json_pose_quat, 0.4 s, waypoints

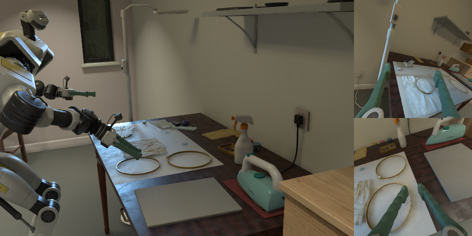R 536 -395 848, 77 -8 -63, -11 -99 -2, 28. L 393 449 951, 93 -35 -7, -33 -92 21, 124. Camera 334 -1779 1379, 25 93 -27, 96 -27 -3
{"right": {"position": [0.536, -0.395, 0.848], "rotation": [0.016, 0.901, -0.053, 0.429], "gripper": 0.028}, "left": {"position": [0.393, 0.449, 0.951], "rotation": [0.192, 0.729, -0.057, 0.654], "gripper": 0.124}}

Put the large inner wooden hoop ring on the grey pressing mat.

{"right": {"position": [0.535, -0.374, 0.819], "rotation": [0.018, 0.905, -0.039, 0.423]}}
